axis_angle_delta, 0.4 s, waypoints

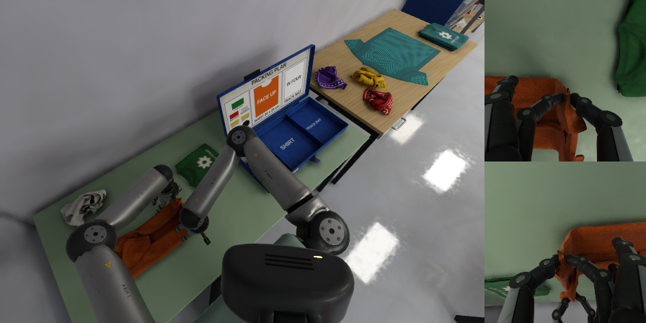R 445 -8 83, 33 1 -94, 0 100 1, 3, tips 0 -13 144, 23 77 146, 0 7 145, -23 77 145. L 617 4 84, 18 2 -98, 0 -100 -2, 4, tips 0 15 144, 23 -77 146, 0 -7 144, -23 -88 141. Base. Camera 120 29 1053, 38 -36 -85, -66 -75 3

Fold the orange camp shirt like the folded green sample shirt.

right position: 0.0 4.1 3.9; rotation: -0.85 -0.52 -0.05 0.7; gripper: 0.0; thumb: 0.0 0.7 -0.2; index: 0.0 0.0 -0.1; middle: 0.0 -0.8 -0.3; ring: 0.0 0.1 0.0
left position: 0.0 3.9 3.9; rotation: -0.99 0.10 -0.06 0.5; gripper: 0.0; thumb: 0.0 -0.8 -0.3; index: 0.0 0.0 0.0; middle: 0.0 0.9 -0.4; ring: 0.0 -0.1 -0.1
base: 0.0 0.0 0.0
